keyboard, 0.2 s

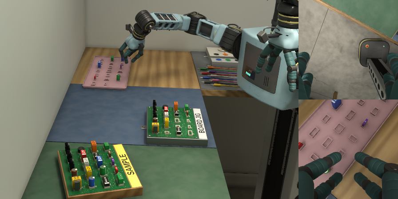R -65 654 1932, -32 87 38, 80 3 61, 19, tips 19 -17 131, 19 17 131, -19 17 131, -19 -17 131. L 355 400 1084, 0 100 0, -44 0 90, 112, tips 19 66 131, 19 -66 131, -19 -66 131, -19 66 131. Base. Camera 755, 2 40 91, 100 -5 0

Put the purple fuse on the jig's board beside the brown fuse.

R> a10 f1 w35 e9 l1
